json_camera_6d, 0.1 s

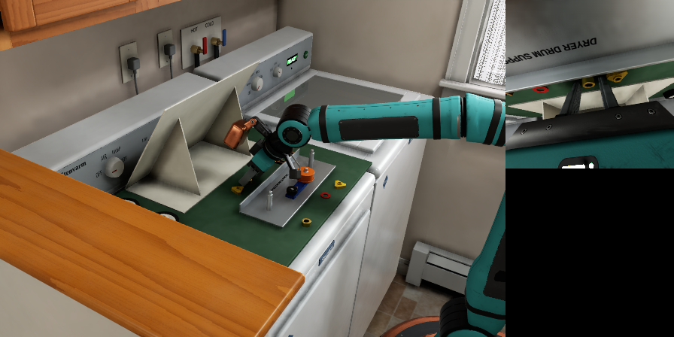R -13 24 1371, -53 57 63, -46 44 -77, 33. Camera 743, 3 -86 -51
{"arm": {"position": [-0.013, 0.024, 1.371], "rotation": [0.715, 0.699, -0.031, -0.459, 0.435, -0.775], "gripper": 0.033}}

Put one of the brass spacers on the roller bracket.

{"arm": {"position": [-0.013, 0.024, 1.372], "rotation": [0.715, 0.698, -0.031, -0.459, 0.435, -0.775], "gripper": 0.000}}
